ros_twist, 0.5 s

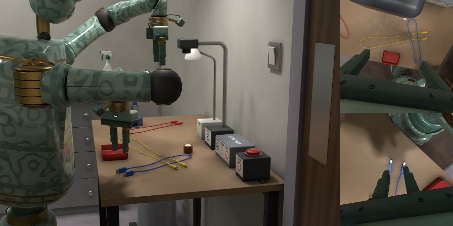R 300 -23 96, -1 0 -100, -79 62 1, 29. L 467 193 345, 0 0 -100, 0 -100 0, 110. Base. Camera 191 -1355 503, 19 96 -22, 98 -20 -1

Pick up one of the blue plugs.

right_twist: {linear: {x: -0.017, y: 0.029, z: -0.063}, angular: {x: 0.00, y: 0.01, z: -0.54}}
right_gripper: {position: 0.029}
left_twist: {linear: {x: 0.000, y: 0.000, z: 0.000}, angular: {x: 0.00, y: 0.00, z: 0.00}}
left_gripper: {position: 0.110}
cmd_vel: {linear: {x: 0.000, y: 0.000}, angular: {z: 0.000}}
